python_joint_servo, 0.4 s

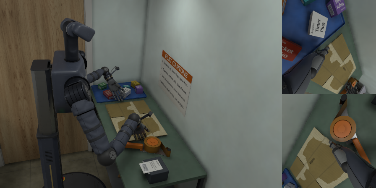R joints 23 32 -52 111 43 -61 134, 449 11 110, 7 94 -34, 39 -34 -86, 28, tips 55 104 74, 26 140 101, 4 154 102, -18 145 97, -39 121 88. L joints -9 29 39 85 80 -94 65, 397 427 118, 31 -95 -10, -35 -21 92, 28, tips 56 -104 75, 26 -141 101, 5 -154 102, -17 -145 97, -39 -118 91. Torso joints 770. Base. Camera 75 -1348 1153, 23 84 -50, 97 -22 8
right.servo_j([0.409, 0.554, -0.911, 1.935, 0.744, -1.059, 2.337])
right.gripper.move(0.028)
right.move_thumb(0.055, 0.104, 0.074)
right.move_index(0.026, 0.140, 0.101)
right.move_middle(0.004, 0.154, 0.102)
right.move_ring(-0.018, 0.145, 0.097)
right.move_little(-0.039, 0.121, 0.088)
left.servo_j([-0.154, 0.510, 0.675, 1.492, 1.391, -1.644, 1.130])
left.gripper.move(0.028)
left.move_thumb(0.056, -0.104, 0.075)
left.move_index(0.026, -0.141, 0.101)
left.move_middle(0.005, -0.154, 0.102)
left.move_ring(-0.017, -0.145, 0.097)
left.move_little(-0.039, -0.118, 0.091)
torso.move(0.770)
base.move(0.000, 0.000, 0.000)

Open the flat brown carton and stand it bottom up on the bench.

right.servo_j([0.381, 0.554, -0.903, 1.903, 0.806, -0.958, 2.297])
right.move_thumb(0.056, 0.105, 0.074)
right.move_index(0.026, 0.143, 0.098)
right.move_middle(0.004, 0.153, 0.102)
right.move_ring(-0.017, 0.145, 0.097)
right.move_little(-0.040, 0.123, 0.085)
left.servo_j([-0.156, 0.481, 0.654, 1.503, 1.375, -1.624, 1.133])
left.gripper.move(0.029)
left.move_thumb(0.055, -0.104, 0.074)
left.move_index(0.026, -0.144, 0.097)
left.move_ring(-0.018, -0.145, 0.097)
left.move_little(-0.040, -0.123, 0.085)
